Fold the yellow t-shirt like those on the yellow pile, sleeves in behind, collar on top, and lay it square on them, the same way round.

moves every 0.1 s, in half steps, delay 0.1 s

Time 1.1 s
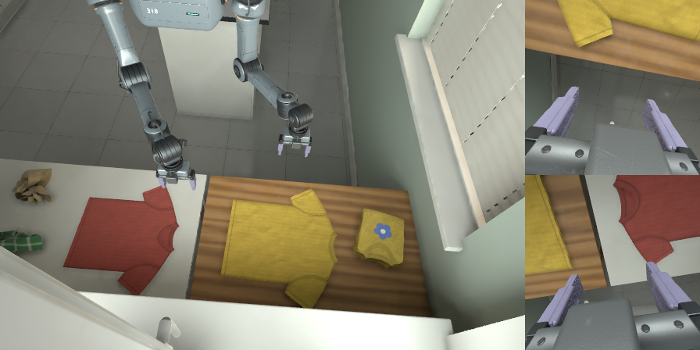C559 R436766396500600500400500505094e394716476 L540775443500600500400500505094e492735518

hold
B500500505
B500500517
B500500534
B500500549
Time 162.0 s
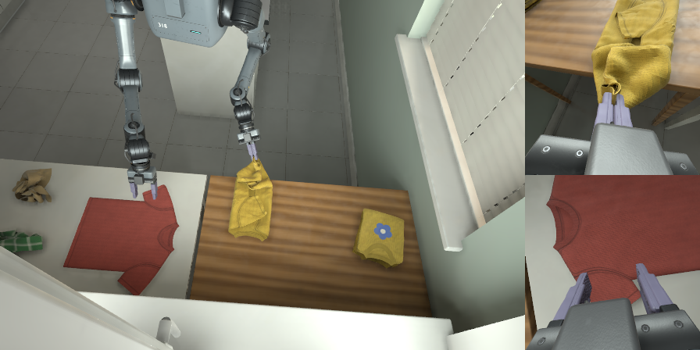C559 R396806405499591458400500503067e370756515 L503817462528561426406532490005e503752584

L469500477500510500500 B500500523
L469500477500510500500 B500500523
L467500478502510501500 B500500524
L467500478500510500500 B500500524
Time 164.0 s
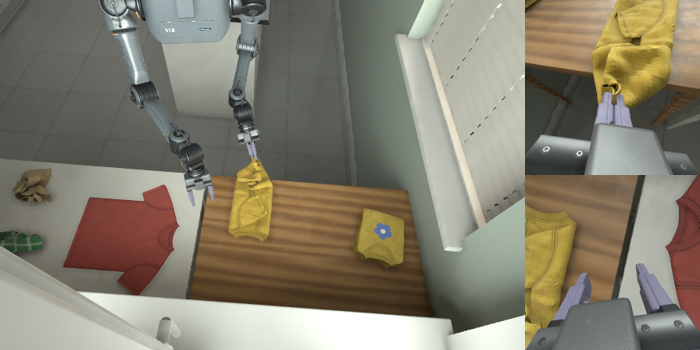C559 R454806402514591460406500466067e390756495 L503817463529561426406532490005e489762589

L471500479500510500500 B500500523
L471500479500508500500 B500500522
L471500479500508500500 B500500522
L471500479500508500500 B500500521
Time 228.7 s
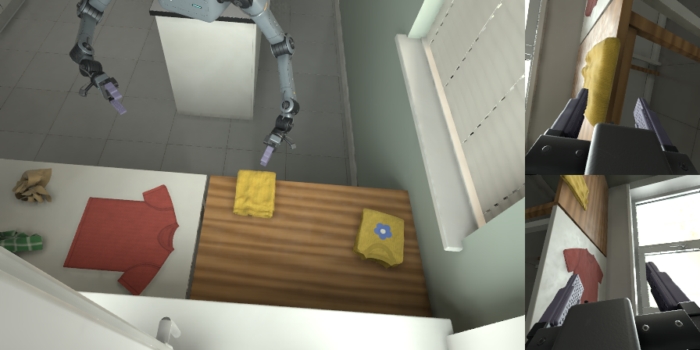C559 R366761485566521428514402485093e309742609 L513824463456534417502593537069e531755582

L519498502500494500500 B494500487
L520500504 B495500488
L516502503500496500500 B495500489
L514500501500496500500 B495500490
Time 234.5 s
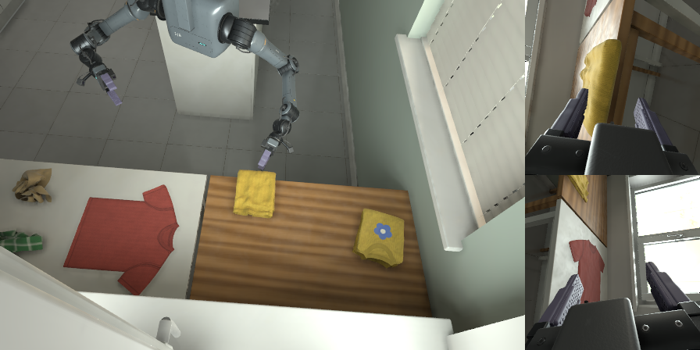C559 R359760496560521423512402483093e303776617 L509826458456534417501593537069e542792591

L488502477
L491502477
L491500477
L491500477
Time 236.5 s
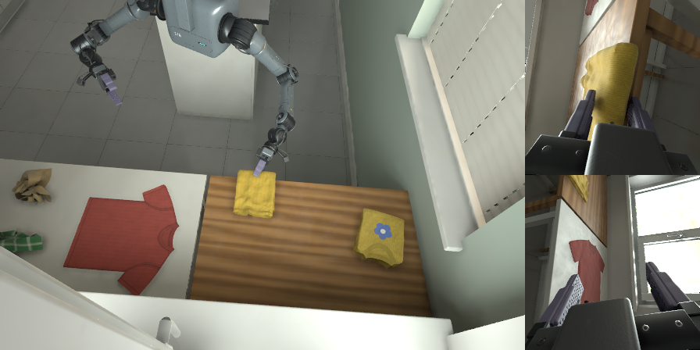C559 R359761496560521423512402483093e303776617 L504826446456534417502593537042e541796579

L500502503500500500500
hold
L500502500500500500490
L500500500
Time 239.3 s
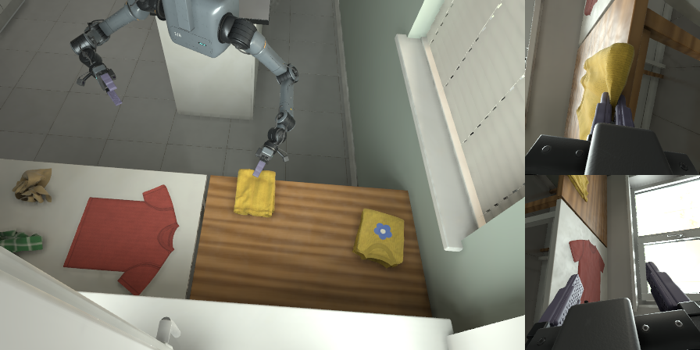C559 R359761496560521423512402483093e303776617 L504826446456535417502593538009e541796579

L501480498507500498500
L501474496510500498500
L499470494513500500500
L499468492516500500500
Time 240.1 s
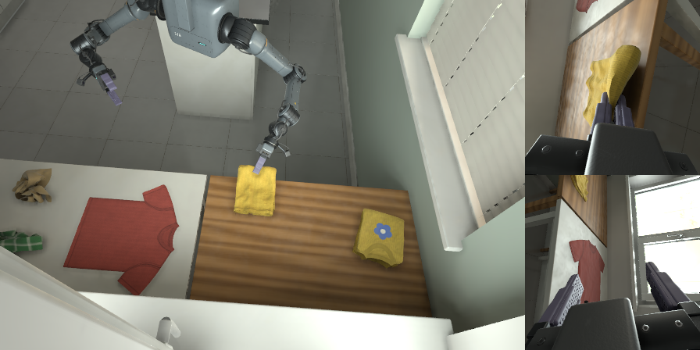C559 R359761496560521423512402483093e303776617 L504815444457550424503584554009e550788569

L498464480520500498500
L499464479518500500500
L499464479518500500500
L499466479520500498500
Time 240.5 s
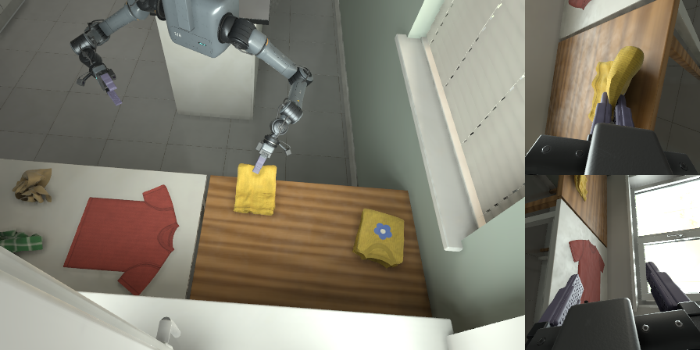C559 R359761496560521423512402483093e303776617 L504807439458560432503576565009e555780556

L499466476520500498500
L498464477518500500500
L499464479516500500500
L499466479514500499500
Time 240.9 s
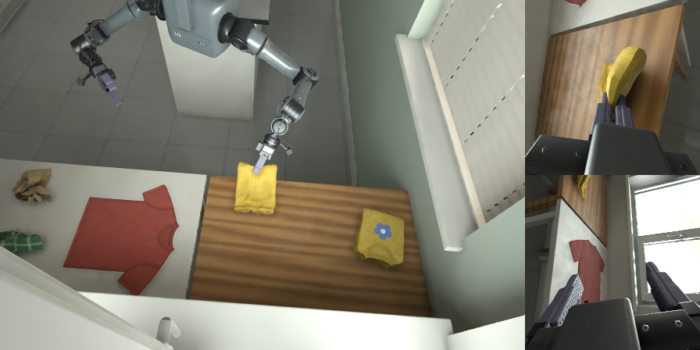C559 R359761496560521423512402483093e303776617 L503799434458569441504566575009e558768542

L499466479514500499500
L499466479513500500500
L501466477511502499500
L499464476511502499500
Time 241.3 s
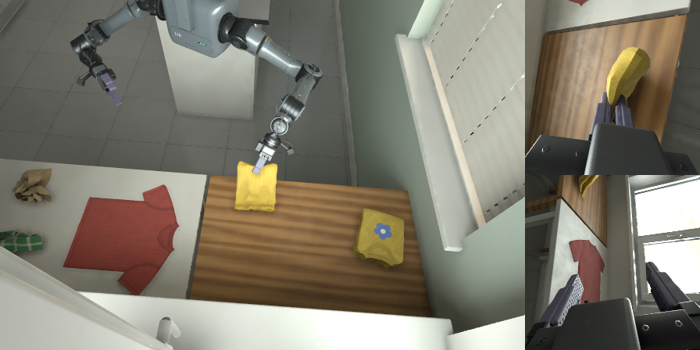C559 R359761496560521423512402483093e303776617 L503792430459575449504558582009e559754532

L499464476513500500500
L502466476513498500500
L502466476511500499500
L502464476511500499500
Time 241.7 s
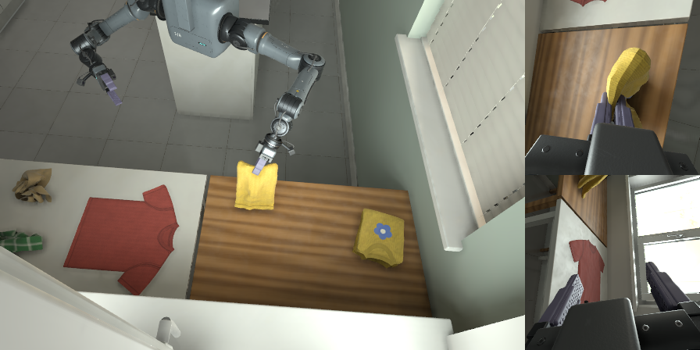C559 R359761496560521423512402484093e303776617 L503784424459580456504550586009e558733524

L500466474511500499500
L500468474511500499500
L499470476511500499500
L499472479510500500500
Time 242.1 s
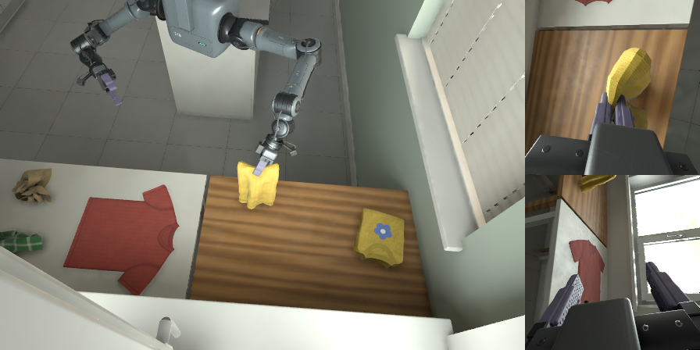C559 R359761496560521423512402483093e303776617 L504777419460584463505542590009e550713518

L500478482507500501500
L500484487506500499500
L499488492
hold
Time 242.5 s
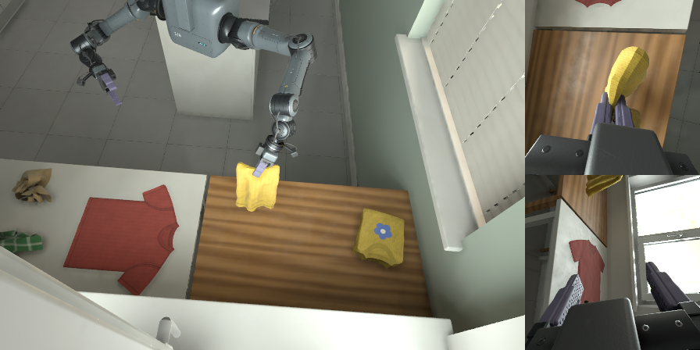C559 R359761496560521423512402483093e303776617 L503772415460585468505537593009e543706513

hold
hold
L500500500
hold
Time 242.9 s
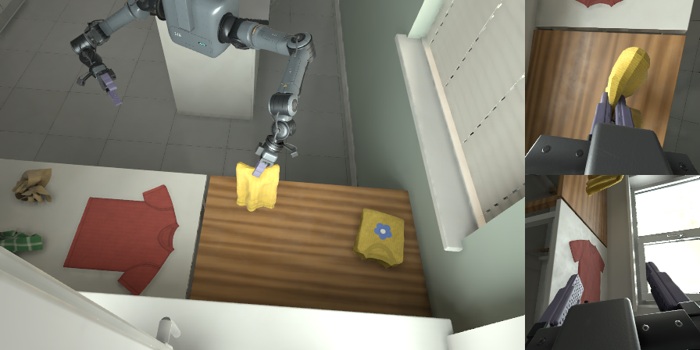C559 R359761496560521423512402483093e303776617 L503771414460586468505537593009e542705513

hold
hold
hold
hold
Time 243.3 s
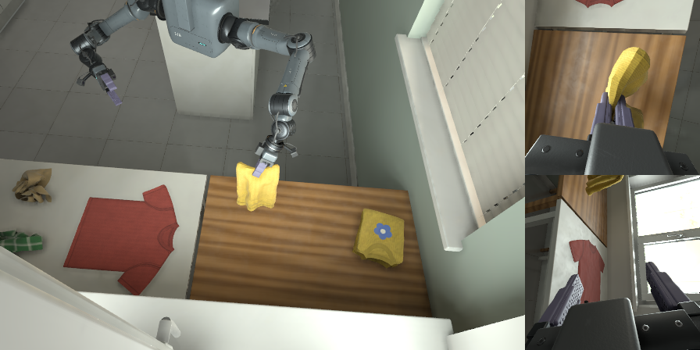C559 R359761496560521423512402483093e303776617 L503771414460586468505537593009e542705512

L500500500502500501500
hold
hold
hold
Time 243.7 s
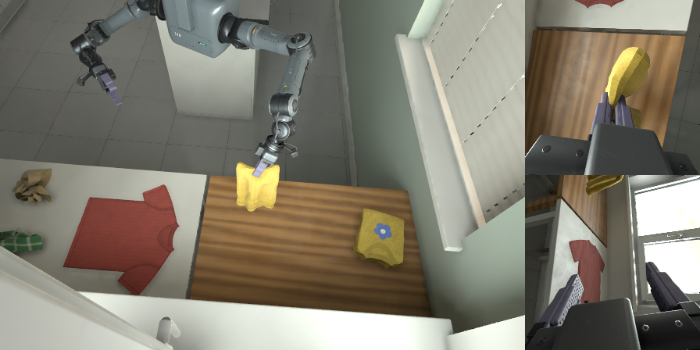C559 R359761496560521423512402483093e303776617 L503771414459586469504536593009e542705512

hold
hold
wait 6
B502501500
B509504500
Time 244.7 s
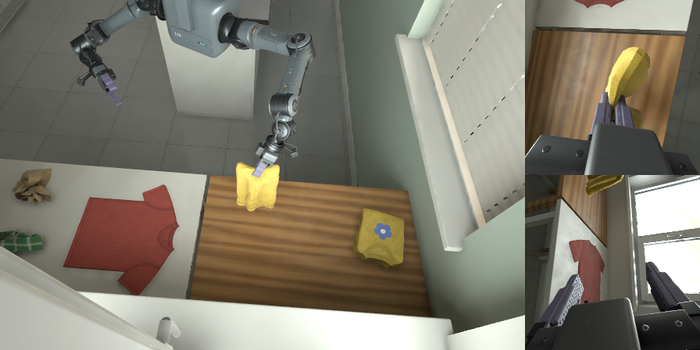C559 R359761496560521423512402483093e303776617 L503771414459586469504536593009e542705512

B519508500
B530513500
B540517500
B547521500
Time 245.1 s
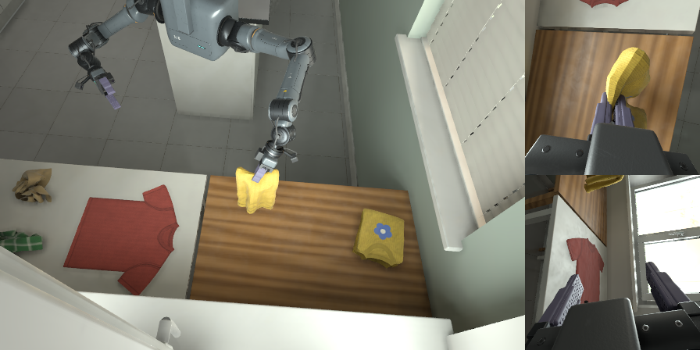C559 R358761488560521423512402483093e302776609 L503772407459586469504536593009e542705504

B553523500
B557525500
B559526500
B559526500
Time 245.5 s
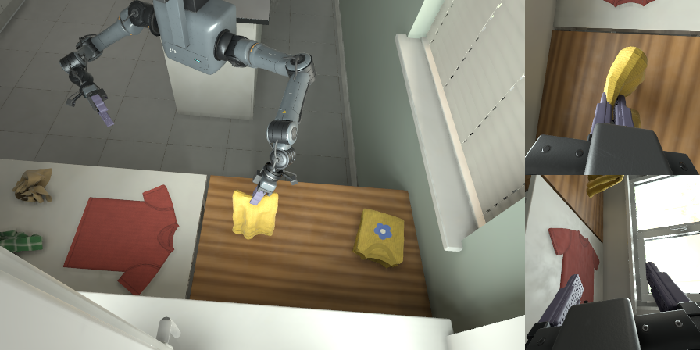C559 R357761463560521423512402483093e301776584 L501771381459586469504536593009e540705479

B557525500
B553523500
B547520500
B539517500
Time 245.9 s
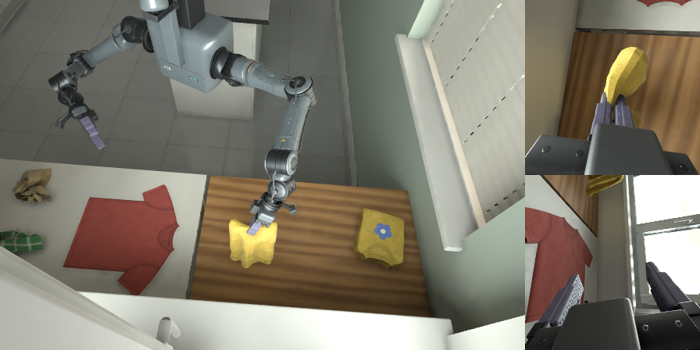C559 R356760435560520423512402484093e299776556 L500771353459586469504536593009e539705452

B530513500
B520509500
B509504500
hold
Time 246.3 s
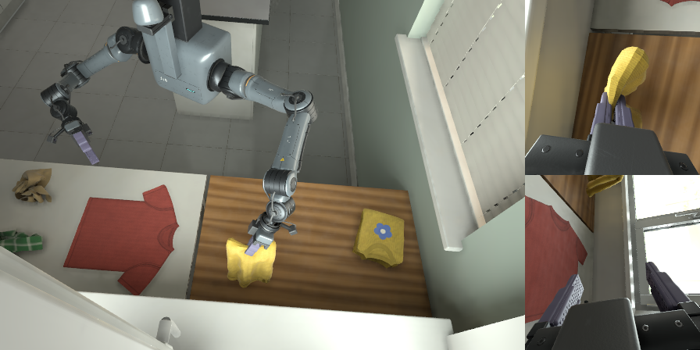C559 R355760420560520423512402484093e298776541 L499771338459586469504536593009e538705437

hold
hold
hold
hold
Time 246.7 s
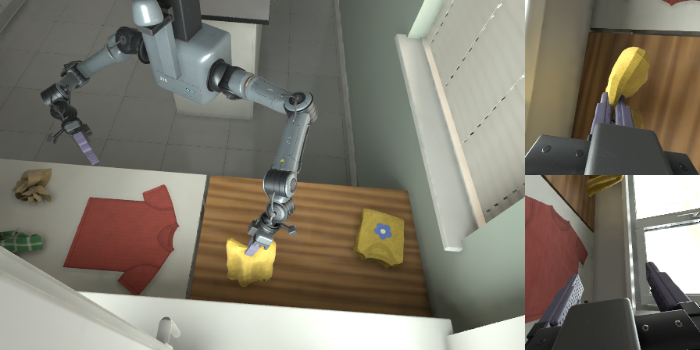C559 R355761420560521423512402483093e298776541 L499771339459586469504536593009e538705436

hold
hold
hold
hold
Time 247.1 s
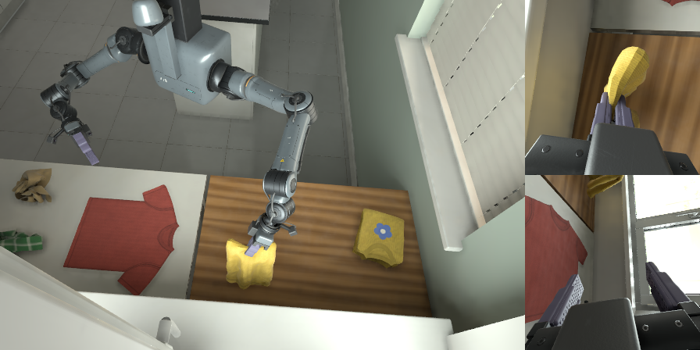C559 R355761420560521423512402483093e298776541 L499771338459586469504536593009e538705436

hold
hold
hold
hold
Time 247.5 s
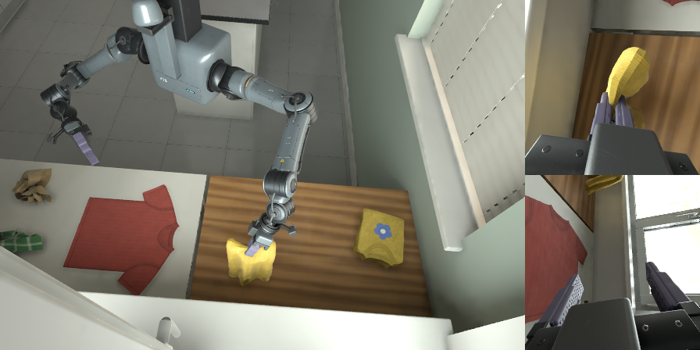C559 R355761420560521423512402483093e298776541 L499771338459586469504536593009e538705436

hold
hold
L503498500502496501500
L505498497504494501500
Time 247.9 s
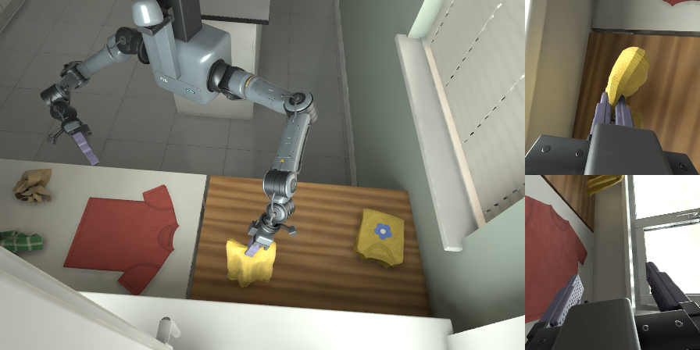C559 R355761420560521423512402483093e298776541 L499771338459586469504536593009e538705436

L509496495504490501500
L512494495504488501500
L515492494506484502500
L516492493510480503500
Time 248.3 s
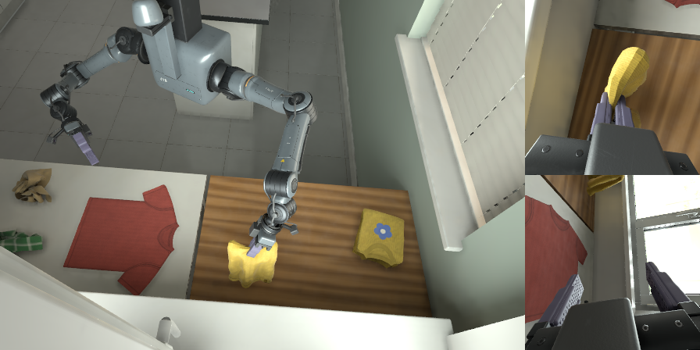C559 R355761420560521423512402483093e298776541 L501770337461586468497533594009e537705436

L520492491510478503500
L522492489510476503500
L525490489512474505500
L525490489513472506500
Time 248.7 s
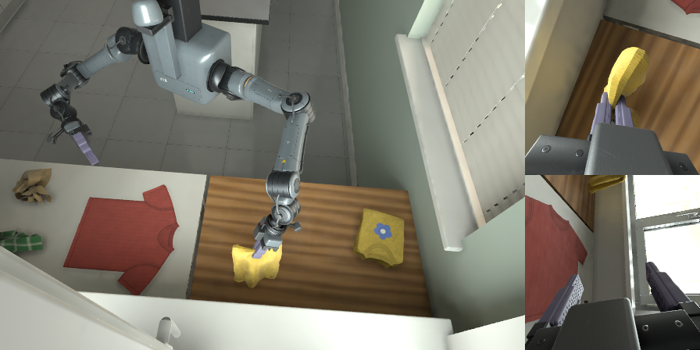C559 R355761420560521423512402483093e298776541 L505769335464588468481526595009e535704434

L523492491513472503500
L523492491513472503500
L525492492512472505500
L525492492512472505500
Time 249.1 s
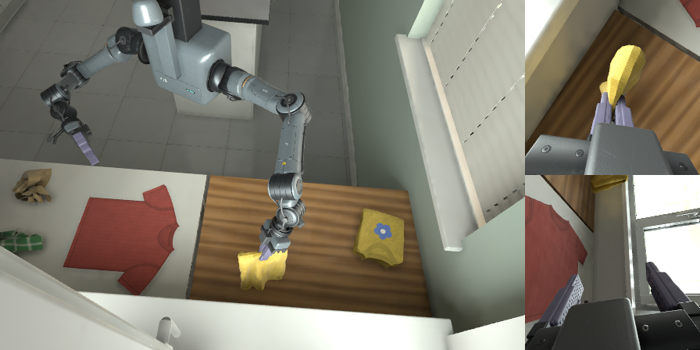C559 R355761420560521423512402483093e298776541 L510767333467590470461516590008e531702432

L525492492512472505500
L522492492512472505500
L522494492512472505500
L522496492512472505500
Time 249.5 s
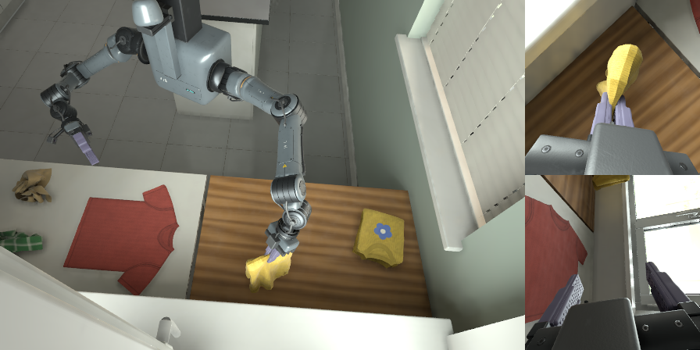C559 R355761420560521423512402483093e298776541 L516765331470591471442506581008e527702429

L524496493509472508500
L522496495507472511500
L522496495504470511500
L521494494504470511500
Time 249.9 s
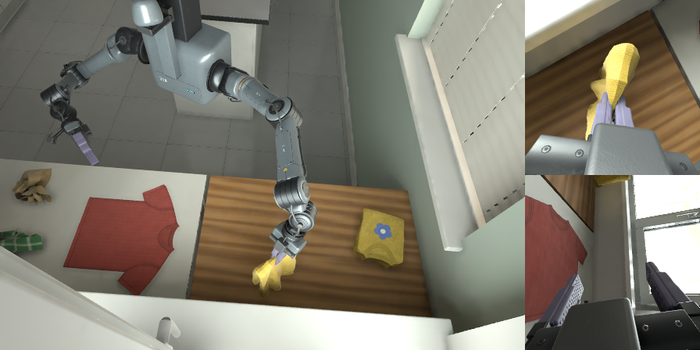C559 R355760420560521423512402483093e298776541 L520764330471591472426497567008e523703426

L521494494504472511500
L519496492504472511500
L521498494504472511500
L521498497504472511500
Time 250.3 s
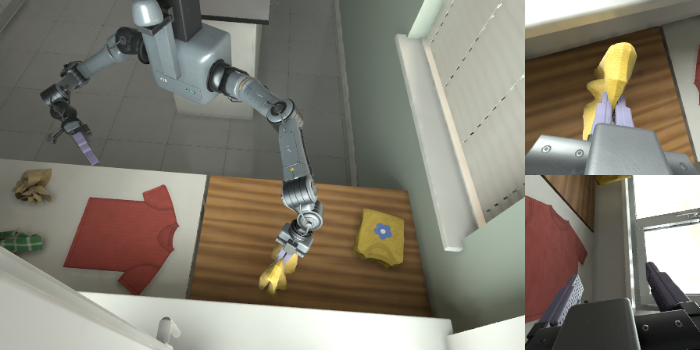C559 R355761420560521423512402483093e298776541 L525763329470590468414488549008e525705426

L519496495504472511500
L519494495504472511500
L519496495504472511500
L521498497504472511500
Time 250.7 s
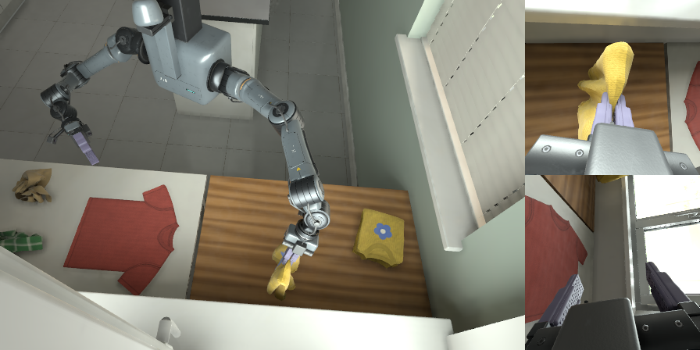C559 R355761420560521423512402483093e298776541 L529762328470588464407480529008e526706426

L521498497504472511500
L522498495504472511500
L524498496504472511500
L523496498504472511500
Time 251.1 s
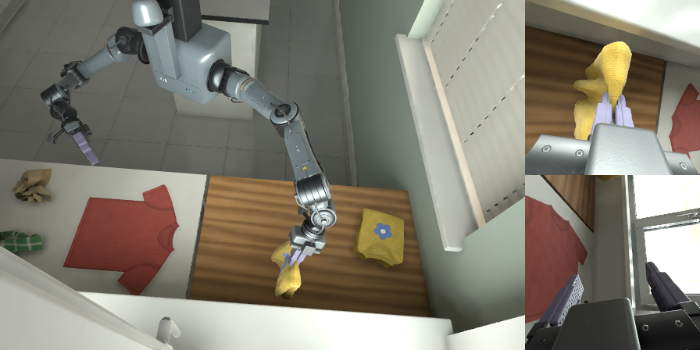C559 R355761420560521423512402483093e298776541 L534762327470587460405471508008e527708426

L525498498503472513500
L527500499501472511500
L528500500498472509500
L528498497495472506500
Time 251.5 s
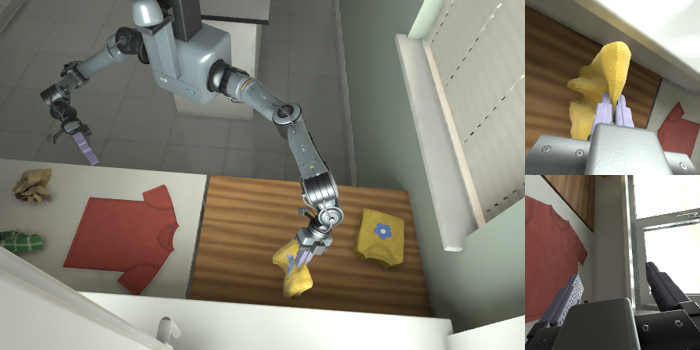C559 R355761420560521423512402483093e298776541 L540762326472585456408463487008e530710427

L530498498494472508500
L530496498494472508500
L531498500494470508500
L533500501494470508500
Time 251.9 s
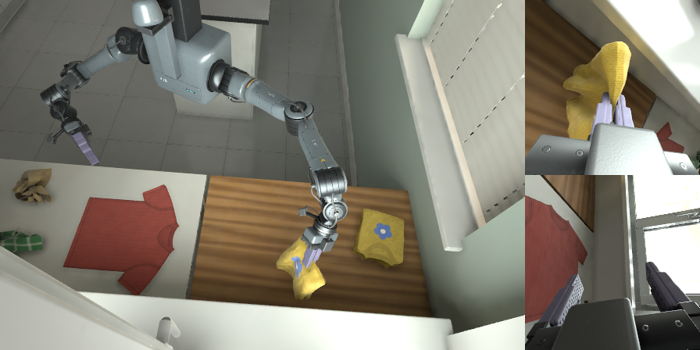C559 R355761420560521423512402483093e298776541 L546761326477582447415457470008e538713434

L534500502494472508500
L536500501493472505500
L536498501493472505500
L536498501494472508500
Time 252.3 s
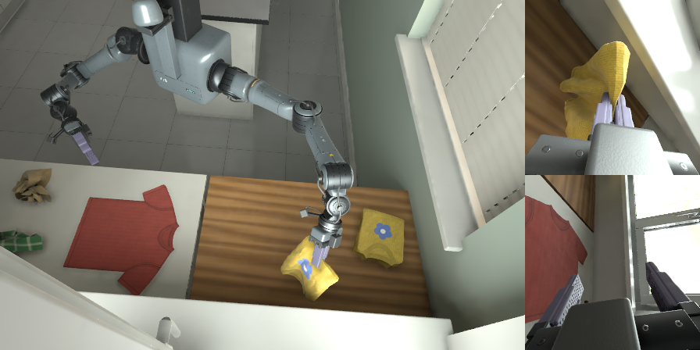C559 R355761420560521423512402483093e298776541 L554761326486578439426451454008e545718440

L537500502494472508500
L539500503494472508500
L539500503494470508500
L542500503495470506500
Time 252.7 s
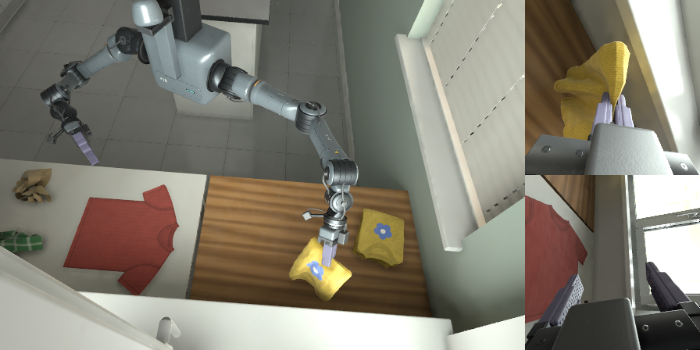C559 R355761420560521423512402483093e298776541 L562761327495574433440445443008e550723444

L542500503495472506500
L542498503494472508500
L542500503494472508500
L540500505493474505500
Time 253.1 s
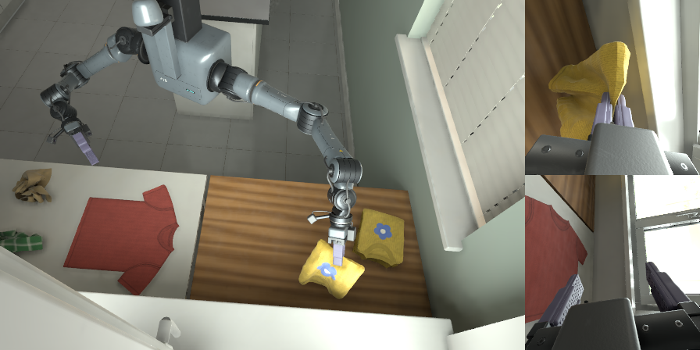C559 R355761420560521423512402483093e298776541 L571761328506572430457439433008e552727446

L537498505495476503500
L533500504496478505500
L527498502496482505500
L523500503496486505500
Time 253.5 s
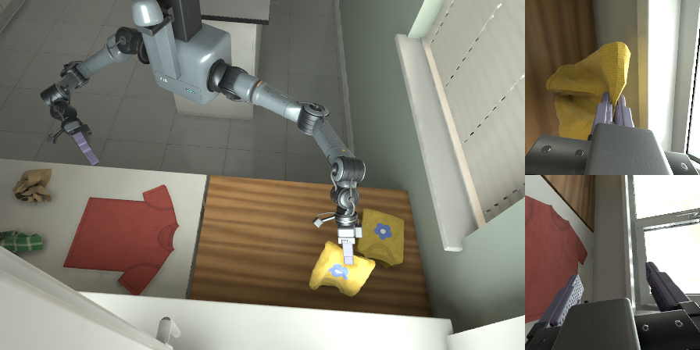C559 R355761420560521423512402483093e298776541 L579761329516569430472435429008e553729448

L519500502497488503500
L514500501499492502500
L506498499499496502500
hold
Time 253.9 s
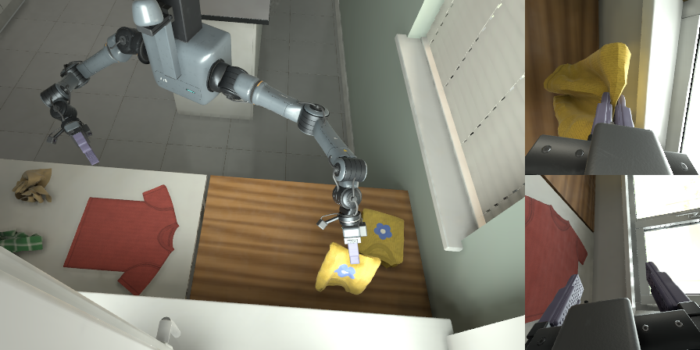C559 R355761420560521423512402483093e298776541 L583761329521568430480433428008e553730448

L500500500
hold
hold
hold
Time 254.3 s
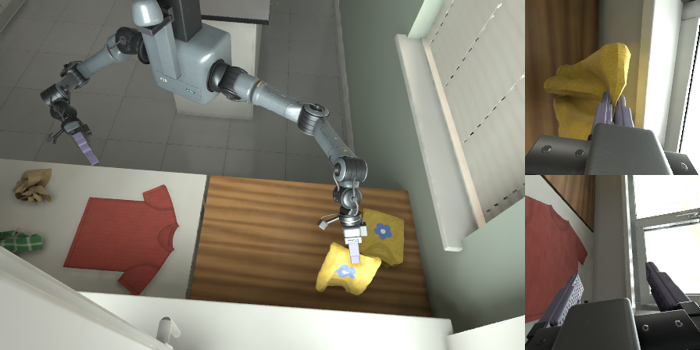C559 R355761420560521423512402483093e298776541 L583761329521568430480433429008e553730448

hold
hold
hold
hold
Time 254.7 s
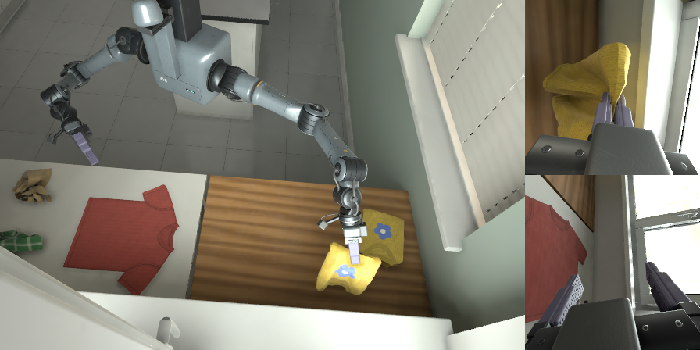C559 R355761420560521423512402483093e298776541 L583761329521568430480433429008e553730448

hold
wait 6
L502500507497500500500
L504500514493500502500
L508502519490500502500
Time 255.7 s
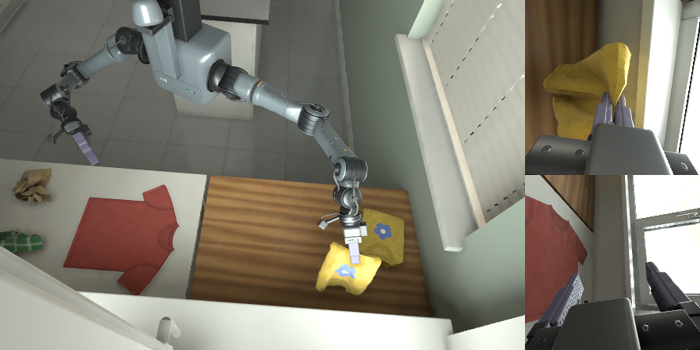C559 R355760420560521423512402483093e298776541 L583761329521568429480432429008e554731449

L511500525487500503500
L515500533483500504500
L518500538481500508500
L521500538479498506500
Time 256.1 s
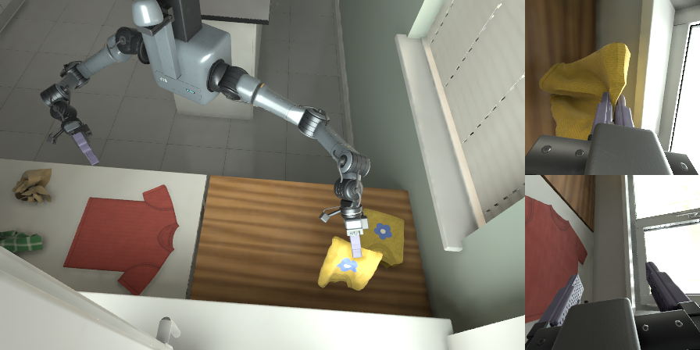C559 R355760420560521423512402483093e298776541 L586761335519561423482425436008e556745456

L523498535478498505500
L523498532478500505500
L524498530479500506500e495550537
L527498524479500506500e495542535
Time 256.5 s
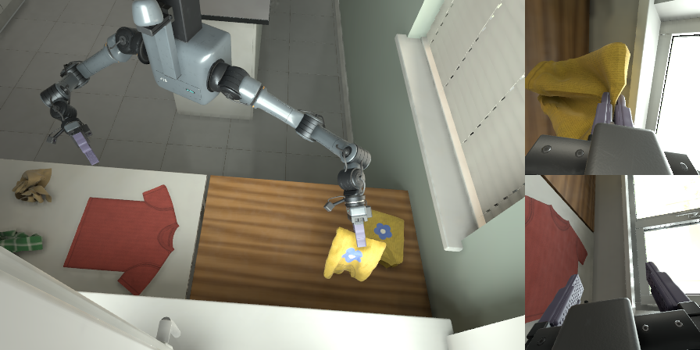C559 R355761420560521423512402483093e298776541 L591761343517549415486416448008e556761465

L529500521478500505500
L529498516478500505500
L527498512482500506500
L528498507490500502500
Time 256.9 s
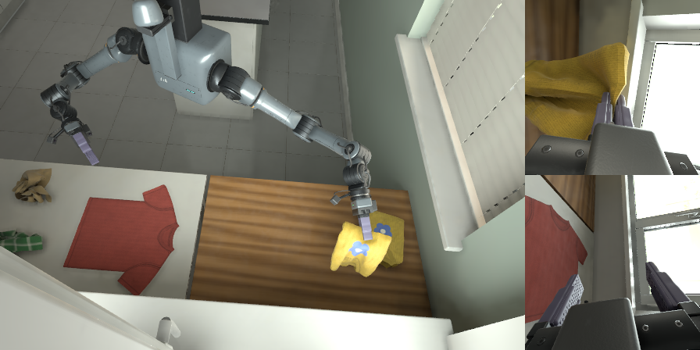C559 R355761420560521423512402483093e298776541 L597761348515536408489408463008e554769471

L532496505
L533494504498498499500
L534494502
L536494504500498500500
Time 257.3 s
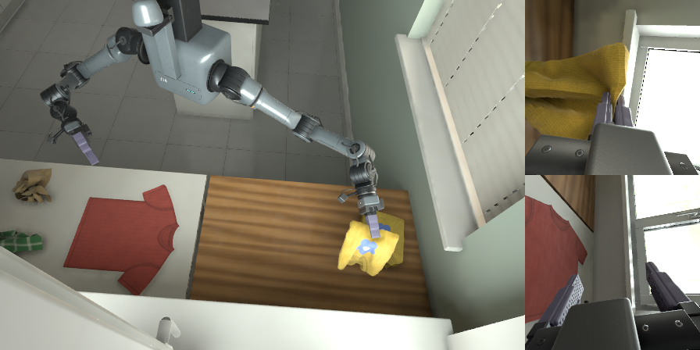C559 R355761420560521423512402483093e298776541 L603760349516532406490406467008e555769471

L537492505
L540492502
L541490500500498500500
L543488501
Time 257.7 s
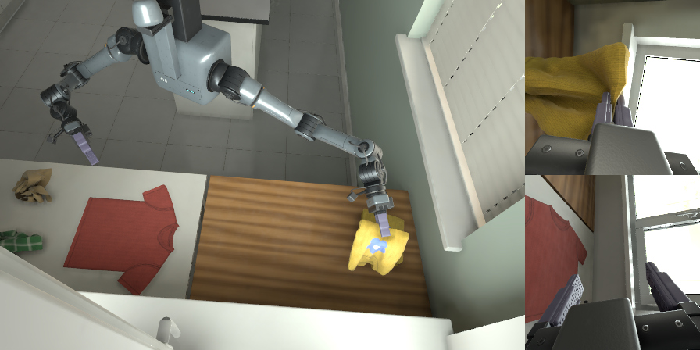C559 R355761420560521423512402483093e298776541 L612759350516532407491406467008e556764469

L544488503501498498500
L547488500
L545490498
L540490499500498500500
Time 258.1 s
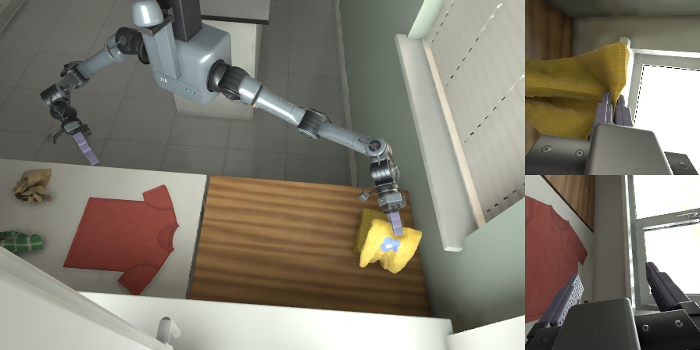C559 R355761420560521423512402483093e298776541 L621756350517532407490407466008e558755464

L534490499
L527494499
L518494500
L510496500
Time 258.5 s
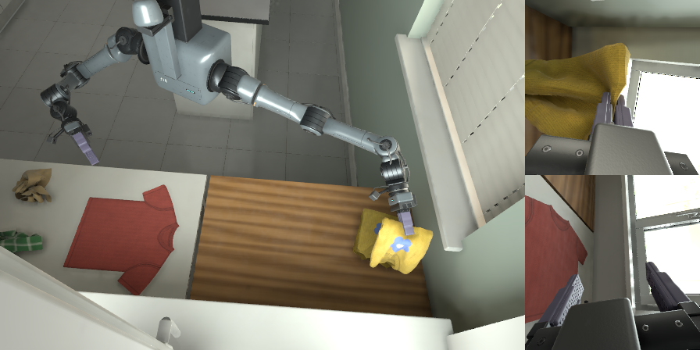C559 R355761420560521423512402483093e298776541 L629755350518532407490407465008e558743459

L503500500
hold
hold
hold
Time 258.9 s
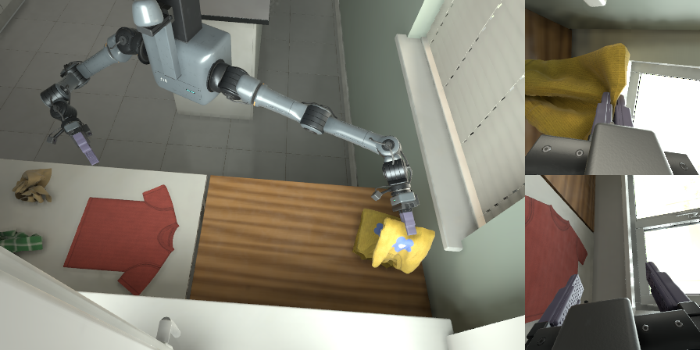C559 R355761420560521423512402483093e298776541 L630754350518533407490407465008e558741458

hold
hold
hold
hold
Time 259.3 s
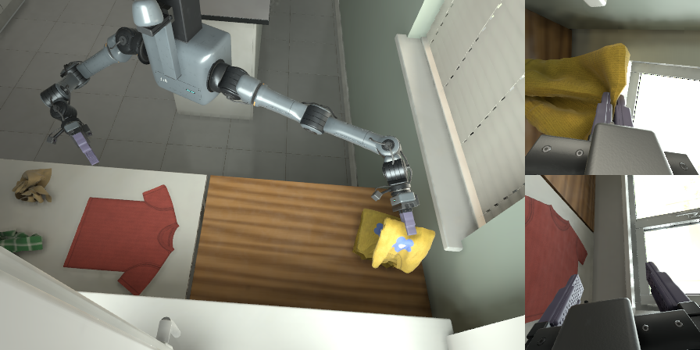C559 R355761420560521423512402483093e298776541 L630754350518533407490407465008e558741458

hold
hold
hold
hold
